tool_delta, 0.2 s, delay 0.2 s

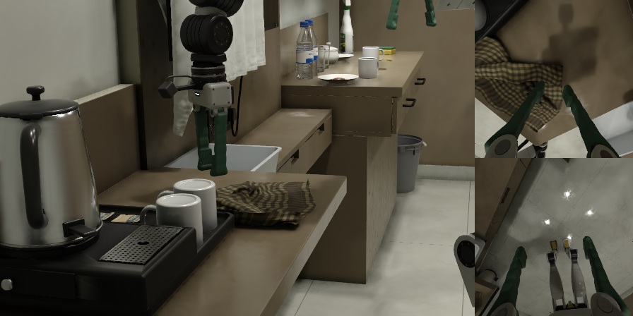R 470 172 2180, 0 100 0, 88 0 47, 124. L -59 371 1465, 0 100 0, -47 1 88, 40. Camera 1182, -1 24 97, 100 3 0

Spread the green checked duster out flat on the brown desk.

R500499500 L498501500500500477497
